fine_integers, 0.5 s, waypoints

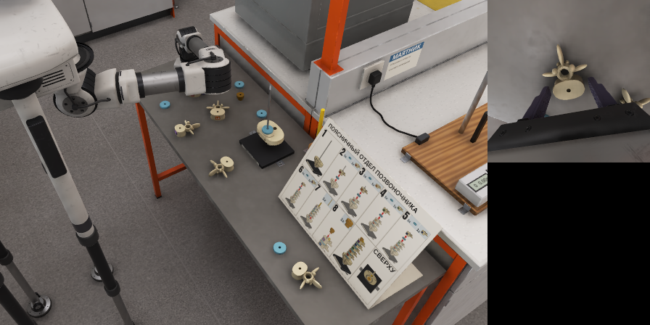R 672 217 23, 0 0 -100, 72 -70 0, 72. Base. Camera 80 -1032 1171, 36 55 -75, 84 -54 1
67157,21665,2261,28941,12219,-38,7203,0,0,0

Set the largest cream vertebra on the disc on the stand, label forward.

67168,21653,1452,28940,12221,-14,6903,10,4,2
